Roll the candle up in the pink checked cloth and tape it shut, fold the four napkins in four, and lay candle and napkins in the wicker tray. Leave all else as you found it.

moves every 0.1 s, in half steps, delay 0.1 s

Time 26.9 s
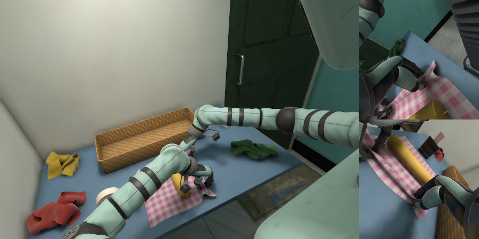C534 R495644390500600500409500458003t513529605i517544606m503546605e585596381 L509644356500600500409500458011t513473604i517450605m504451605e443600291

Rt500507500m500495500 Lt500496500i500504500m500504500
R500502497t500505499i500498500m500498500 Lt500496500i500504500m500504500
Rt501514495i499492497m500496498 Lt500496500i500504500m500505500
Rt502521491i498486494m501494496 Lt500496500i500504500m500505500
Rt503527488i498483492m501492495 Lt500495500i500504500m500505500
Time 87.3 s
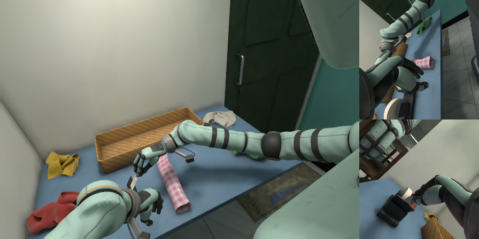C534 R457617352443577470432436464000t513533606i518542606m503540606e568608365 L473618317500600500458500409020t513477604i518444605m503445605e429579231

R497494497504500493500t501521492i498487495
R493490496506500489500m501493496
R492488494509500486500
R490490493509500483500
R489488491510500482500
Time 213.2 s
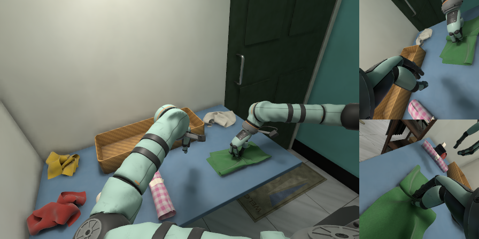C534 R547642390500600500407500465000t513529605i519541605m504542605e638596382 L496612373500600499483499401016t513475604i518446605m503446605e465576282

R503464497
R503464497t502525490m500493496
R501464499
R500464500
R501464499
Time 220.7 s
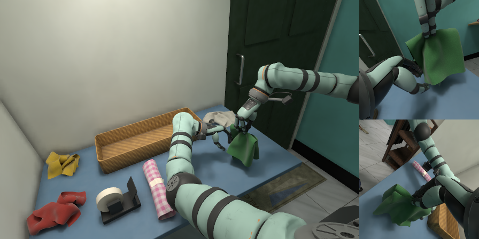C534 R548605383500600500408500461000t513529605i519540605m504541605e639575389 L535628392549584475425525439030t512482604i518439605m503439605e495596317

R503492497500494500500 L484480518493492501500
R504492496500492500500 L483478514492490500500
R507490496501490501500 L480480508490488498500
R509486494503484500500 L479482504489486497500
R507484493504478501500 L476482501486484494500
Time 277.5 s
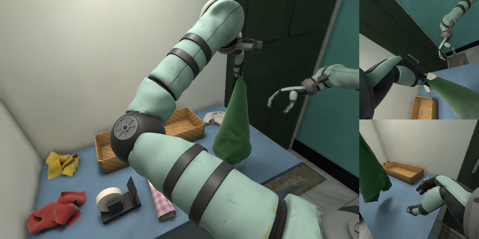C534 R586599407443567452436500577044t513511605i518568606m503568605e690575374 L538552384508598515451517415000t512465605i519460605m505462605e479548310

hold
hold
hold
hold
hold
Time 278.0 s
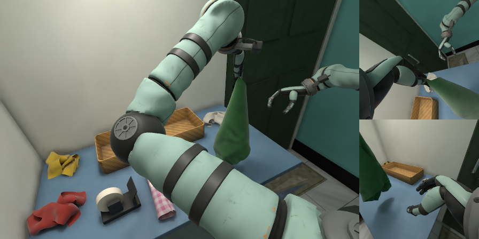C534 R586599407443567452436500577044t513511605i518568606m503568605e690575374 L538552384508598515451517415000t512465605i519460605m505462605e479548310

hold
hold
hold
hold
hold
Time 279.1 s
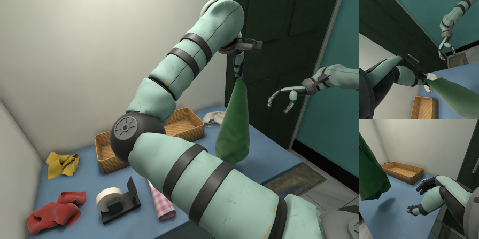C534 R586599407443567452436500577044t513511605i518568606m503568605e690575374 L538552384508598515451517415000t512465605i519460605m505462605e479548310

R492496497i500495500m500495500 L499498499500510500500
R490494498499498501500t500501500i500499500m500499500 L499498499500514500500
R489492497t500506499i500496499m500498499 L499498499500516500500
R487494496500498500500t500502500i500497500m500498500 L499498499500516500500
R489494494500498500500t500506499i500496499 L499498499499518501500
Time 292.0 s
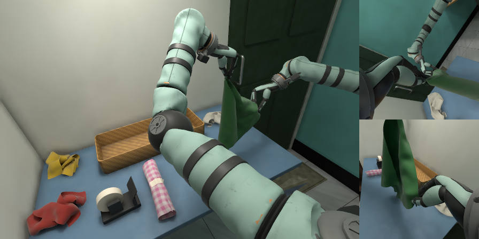C534 R568599411469582452413496548000t513532605i518541605m502539606e664578385 L534558396514597520405519475000t512465605i519460605m505462605e491557324

R525472523514506495500 L496512510506498500500
R524472524514506495500 L497512508506498500500
R525472523513506493500 L498512510507498499500
R525470523513506493500 L501514510507498499500
R522470523514506492500 L501516510508498500500
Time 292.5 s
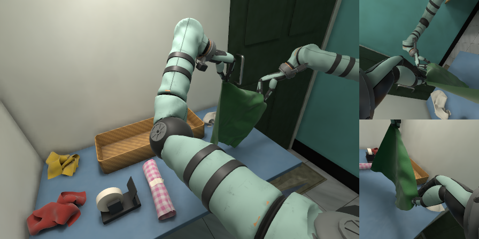C534 R575592418472589464415495553000t513532605i518541605m502539606e668571385 L533562400514595527406521475000t512465605i519460605m505462605e491561324

R522468523514506492500 L501516510
R522468523513508493500 L503514511506498500500
R522468523514508492500 L503514514508498500500
R521468522514506492500 L504516513508498500500
R519468523514506492500 L504516513508498500500
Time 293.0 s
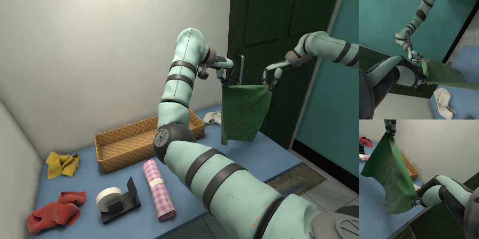C534 R581585426477595478419494558000t513532605i518541605m503538605e671564385 L533567405514593533406523475000t512465605i519460605m505462605e492566325

R519468523516508490500 L507514516507498499500
R518468524516508490500 L508516517507498499500
R517468523516508490500 L510516519508498500500
R517470520516508490500m501495497 L511512517508498500500
R512476516513506493500 L508508511507498499500
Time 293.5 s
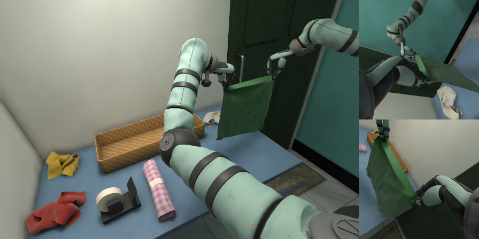C534 R587577434485599494422492562000t513533605i518541605m503537605e671558385 L536573411514591540406525475000t512465605i519460605m505462605e494570326

R508482511509504494500 L504506507
R504488504 L503502503503500500500
hold
hold
L499496496
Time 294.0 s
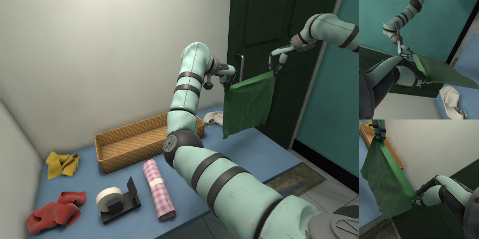C534 R588574437488599499424491564000t513533605i518542605m503537604e670556385 L537574413514589542407526475000t512465605i519460605m505462605e496572327

hold
hold
hold
hold
hold
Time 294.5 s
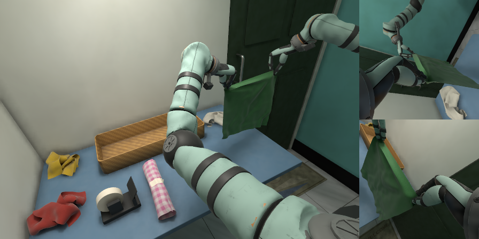C534 R588574437488599499424491564000t513533605i518542605m503537604e671556385 L537574413514589542407526475000t512465605i519460605m505462605e496572327

hold
hold
hold
hold
hold
hold
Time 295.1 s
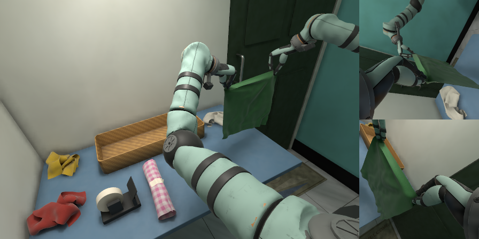C534 R588574437488599499424491564000t513533605i518542605m503537604e671556385 L537574413514589542407526475000t512465605i519460605m505462605e496572327

hold
R499498504501498499500 L499500504504498501500
R496504513503496497500 L497504511507498502500
R493510518504494499500 L497510517507498502500
R493516521504494499500 L497516523508498503500
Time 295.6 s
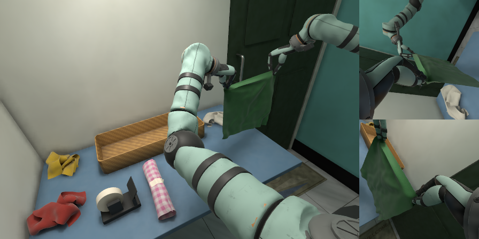C534 R588575438489599500422492563000t513533605i518542605m503537604e669557386 L537575414513588545407526475000t512465605i519460605m505462605e496573327

R494522517503496497500 L495522518
R496526513500498497500 L494528511500498500500
R494532508499498499500 L494532506499500499500
R496534504499498499500 L497534503497500497500
R500532497497500497500 L499532499494500497500
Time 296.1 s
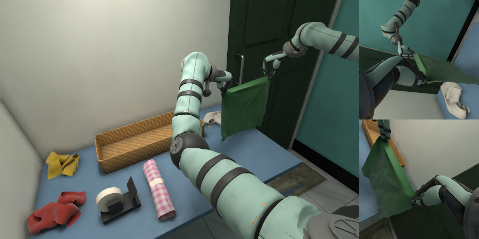C534 R586583444491600500420493559000t513533605i518542605m503537604e665561387 L536583420512587547407526475000t512465605i519460605m505462605e499576329

R502526490496498496500 L502528490494502497500
R506522480496498496500 L507524479496502496500
R512522472494498497500 L510520470496502496500
R515520466494498497500 L512518466494502497500
R515518463496498496500 L515520463493502496500
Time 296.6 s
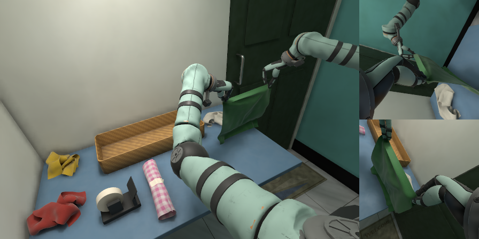C534 R588591440494600496419498558000t513533605i518542605m503537604e667564386 L537591417516589543407529475000t512465605i519460605m505462605e499582326

R513518465496496496500 L513518465493502496500
R513518468 L512518469494502497500
R512516469496498499500 L512516469496502496500
R515514469494498497500 L513516468496502496500
R513514468 L513516468496502499500
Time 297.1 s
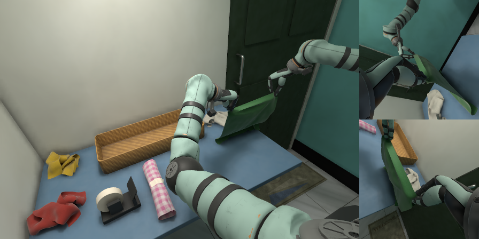C534 R592597432497600492418502557000t513533605i518542605m503537604e674565384 L541597408519590538408530475000t512465605i519460605m505462605e495589321

R513514468497498497500 L512514466496502499500
R515514466497498497500 L513514465496502496500
R515514466497498497500 L515514466496502496500
R512514466496498496500 L513514468494502497500
R513514468494498497500 L513514468494502497500
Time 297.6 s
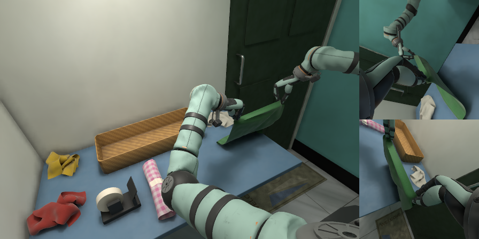C534 R596602423499599490417505555000t513533605i518542605m503537604e680565381 L545602399522591534408532475000t512465605i519460605m505462605e493594316

R513514468494498497500 L513514468496502496500
R513512468 L513514468496502496500
R513514468496498496500 L513514468494502497500
R513514468496498496500 L512514466494504497500
R513512468496498496500 L512514466493504496500
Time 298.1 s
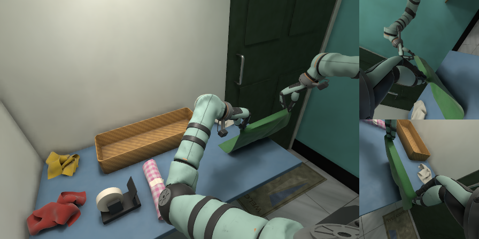C534 R600607414503599486416510554000t513533605i518541605m503536604e685565378 L549607391525592530409533475000t512465605i519460605m505462605e491599311

R515512466496498496500 L513514468493502496500
R515512466494498497500 L513512468496502496500
R513512468494498497500 L515512466494504494500
R513512468496498496500 L515512466493504496500
R515512466496498496500 L513512468494502497500
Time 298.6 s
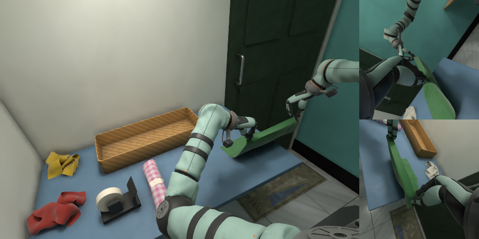C534 R604611406506598482416515552000t513533605i518541605m503536604e690564375 L553611382530592524410536476000t512465605i519460605m505462605e489603306

R513510468496498496500 L513510468494502497500
R512508469496498496500 L512510469494502497500
R509506475496498496500 L509508475496502496500
R507504482 L506504480497502497500
hold
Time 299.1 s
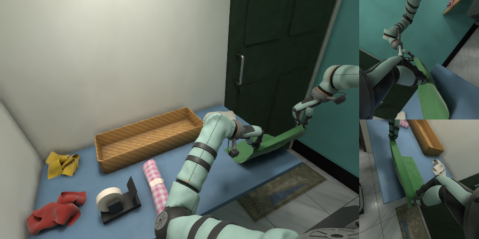C534 R608615398510597479415520550000t513533605i518541605m503536604e693563372 L557615374533592519410537476000t512465605i519460605m505462605e489607302

R501498496
hold
hold
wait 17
R497490503 L499490501
R494480508500498503500 L497482506
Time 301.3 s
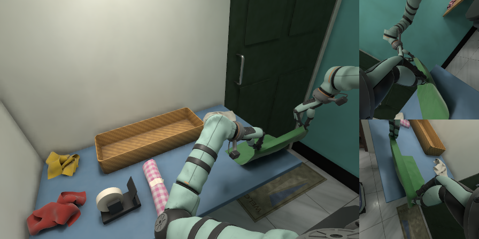C534 R608615397511597478415521549000t513533605i518541605m503536604e693563372 L557615373533592518410537476000t512465605i519460605m505462605e488607301

R491472514501498504500 L493472510503498503500
R488466520504500504500 L490466515504496504500
R485462522504500504500 L488464517504496501500
R485462525504500504500 L488464517504496501500
R484464524506498506500 L488462517504496504500e501482518
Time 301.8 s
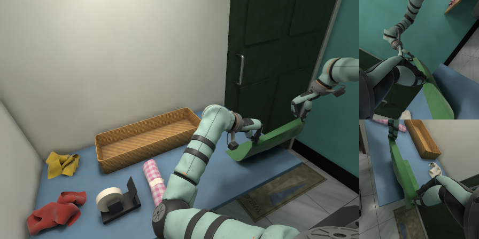C534 R605608402508598480414517549000t513533605i518541605m503536604e691562374 L555608377531593521410536475000t512465605i519460605m505462605e487602305

R484464524506498506500 L488464517504496504500
R484464527506498506500 L490464518506494503500
R484464527504498504500 L487464518506494503500
R483464525504498504500 L486466517504496504500
R480466525506498506500 L486466517504496504500
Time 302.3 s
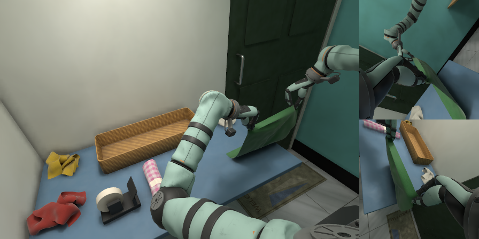C534 R601599410503599484413511548000t513533605i518541605m503536604e687561377 L552599383527593526410534472000t512465605i519460605m505462605e487596309

R480466525506498506500 L486466517506494503500
R480466525504498504500 L484466515507494504500
R480468525504498504500 L481466515507494504500
R477468525504498504500 L480468517506492503500
R476468526506498506500 L480468517504492504500
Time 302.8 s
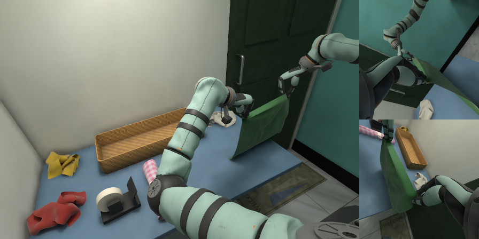C534 R595590418499599488412505546000t513533605i518541605m503537604e680561381 L547590388522592532410532470000t512465605i519460605m505462605e486590312

R476470526506496506500 L481468515506494506500
R476470526507496504500 L483472517506492506500
R476470526507496504500 L483474517504492504500
R477474528504496504500 L483474517506492503500
R475476529506496506500 L483476520506492503500
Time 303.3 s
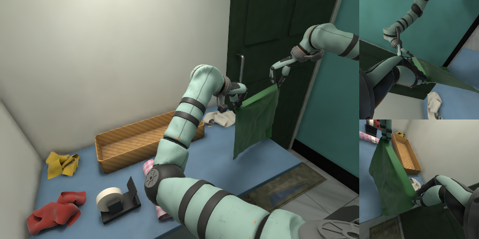C534 R588583426495600492410499543000t512533605i518541605m503537604e672560385 L542583394516592537411530465000t512465605i519460605m505462605e485584315

R475476529506496506500 L483476520504492504500
R477476531506496506500 L484478518504490504500
R477480531507496507500 L486480520504490504500
R477480531507494507500 L486480520503490506500
R477482531506494506500 L486482520503490506500
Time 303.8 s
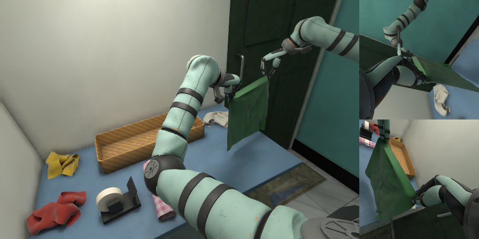C534 R581577436490599496408492539000t512533605i518541605m503537604e662560388 L537577400510590542413528459000t513465605i519460605m505462605e486579317

R477484528506496506500 L486484520504490504500
R480488522506496506500 L490488515504490504500
R487490515506496503500 L493490510503492503500
R494494506504498501500
R499496499
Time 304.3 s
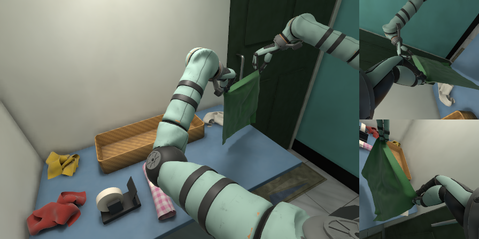C534 R575574444486599499407487534000t512533605i518541605m503537604e652559389 L534574406502590544416526452000t513465605i519460605m505462605e487576319

L500496497
hold
hold
hold
hold
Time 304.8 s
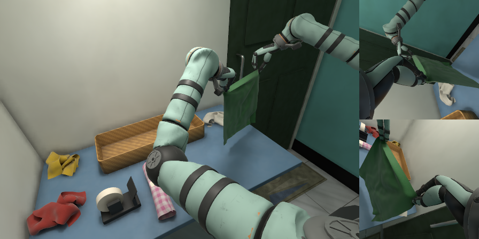C534 R575574444485599500407486534000t512533605i518541605m503537604e652559389 L534574406502590544416526452000t513465605i519460605m505462605e487575319

hold
hold
hold
hold
hold
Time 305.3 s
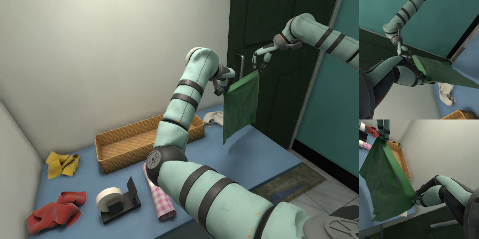C534 R575574444485599500407486534000t512533605i518541605m503537604e652559389 L534574406502590544416526452000t513465605i519460605m505462605e487575319

hold
hold
hold
hold
hold
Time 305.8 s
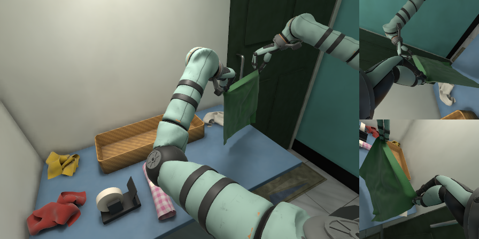C534 R575574444485599500407486534000t512533605i518541605m503537604e652559389 L534574406502590544416526452000t513465605i519460605m505462605e487575319

hold
R496498507 L494500506
R490502515 L488502514
R485506522 L485506522
R483508525 L484508527
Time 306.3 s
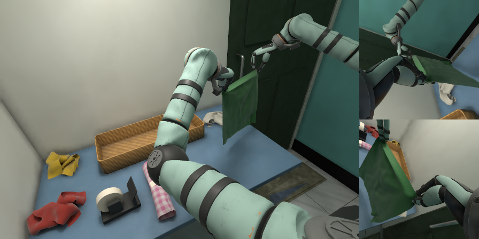C534 R574575446485599500407486534000t512533605i518541605m503537604e649559390 L532575408502590544416526452000t513465605i519460605m505462605e488575320

R484510524 L484510524
R488510517 L487512518
R493512510 L493512510
R499512504 L496512504
R503514497 L503516497
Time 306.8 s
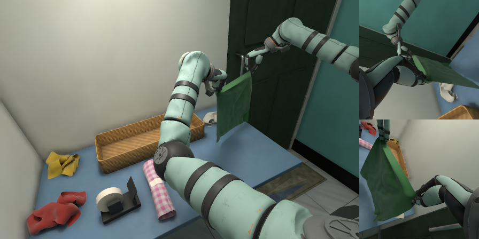C534 R570579453485599500407486534000t512533605i518541605m503537604e640559390 L529579415502590544416526452000t513465605i519460605m505462605e491576322

R509518489 L509518489
R516518482 L513518482
R519516476 L517514478
R520510475 L519510476
R520504475 L519506476
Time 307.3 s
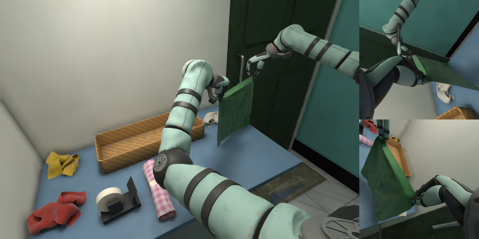C534 R573584450486599500407486534000t512533605i518541605m503537604e646564390 L531584412502590544416526452000t513465605i519460605m505462605e490581320

R522502473 L520506475
R522502473e533504496 L520504475
R520502475e531502495 L520502475
R523502475 L522502473
R522502473 L520502475
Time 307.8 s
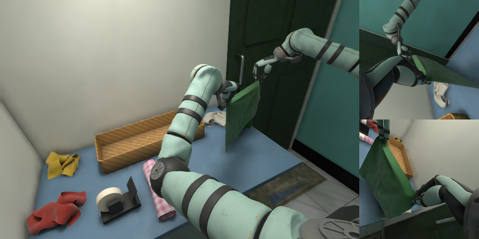C534 R578586444485599501407486534000t512533605i518541605m503537604e658566389 L537586406502589545416526452000t513465605i519460605m505462605e488584317

R520502475 L520502475
R522502476 L520504475
R520502475 L520504475
R520504475 L519504476e504514496
R522504476 L519504476
